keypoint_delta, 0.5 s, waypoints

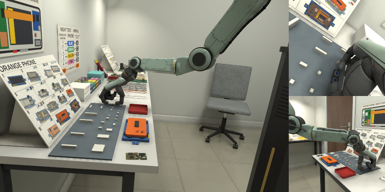R -150 366 1066, 0 100 0, -100 0 10, 20, tips 22 29 129, 23 84 130, 8 53 90, -13 48 79. Base. Camera 376, 2 27 96, 100 -8 0

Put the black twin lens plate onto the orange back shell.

R500500500494500500506500499t500502499i500495499m500500499r500500500 B500500500
